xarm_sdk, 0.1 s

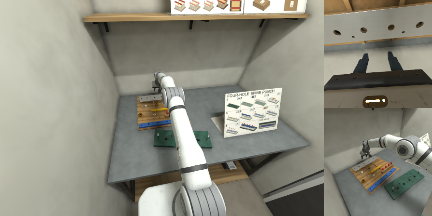R 923 13 94, 53 0 -85, 0 100 0, 50. Base. Camera 7 136 692, 73 -13 -67, -17 -98 0
arm.set_servo_cartesian([923.4, 13.2, 94.2, 179.8, 31.9, 179.9])
arm.set_gripper_position(384)
base.move(0.0, 0.0, 0.0)

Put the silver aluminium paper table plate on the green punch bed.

arm.set_servo_cartesian([939.5, 17.5, 70.6, 179.8, 32.5, 179.9])
base.move(-0.1, 0.0, 0.0)
